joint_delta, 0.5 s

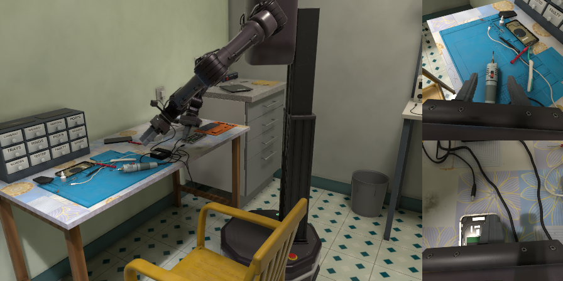R joints 27 53 -72 79 -24 3 -145, 440 -212 21, 29 50 -81, 86 -50 0, 0. L joints 54 32 -97 85 -12 -70 -59, 578 156 136, 70 30 -64, 38 -92 -1, 52. Torso joints 824. Base. Camera 273 1504 603, 1 -94 -33, -100 -1 -2

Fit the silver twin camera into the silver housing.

R503514502526489484512500 L500502502503498499500500 T499 B500500500
